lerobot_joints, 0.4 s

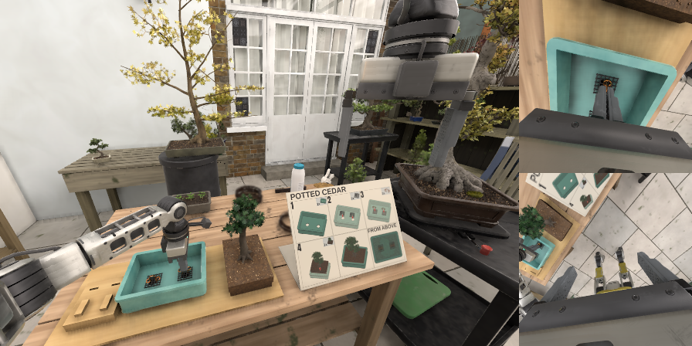R joints 141 5 -122 61 -35 98 -135, 454 -38 485, 0 0 -100, 0 -100 0, 110. L joints 39 56 -40 79 64 -89 138, 461 421 65, 0 0 -100, -81 -59 0, 1. Torso joints 421. Base. Camera 126 34 569, 86 34 -39, 37 -93 0
{"right_j1.pos": 141.2, "right_j2.pos": 4.5, "right_j3.pos": -122.2, "right_j4.pos": 60.6, "right_j5.pos": -34.6, "right_j6.pos": 97.8, "right_j7.pos": -135.4, "right_grip.pos": 100, "left_j1.pos": 39.3, "left_j2.pos": 55.6, "left_j3.pos": -39.8, "left_j4.pos": 79.0, "left_j5.pos": 63.6, "left_j6.pos": -89.4, "left_j7.pos": 137.6, "left_grip.pos": 1, "t1.pos": 421.2, "forward.pos": 0.0, "left.pos": 0.0, "turn_left.pos": 0.0}

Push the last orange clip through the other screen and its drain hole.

{"right_j1.pos": 141.2, "right_j2.pos": 4.5, "right_j3.pos": -122.2, "right_j4.pos": 60.6, "right_j5.pos": -34.6, "right_j6.pos": 97.8, "right_j7.pos": -135.4, "right_grip.pos": 100, "left_j1.pos": 38.5, "left_j2.pos": 55.0, "left_j3.pos": -40.1, "left_j4.pos": 77.9, "left_j5.pos": 63.0, "left_j6.pos": -88.0, "left_j7.pos": 137.1, "left_grip.pos": 0, "t1.pos": 421.2, "forward.pos": -0.2, "left.pos": -0.2, "turn_left.pos": 0.0}
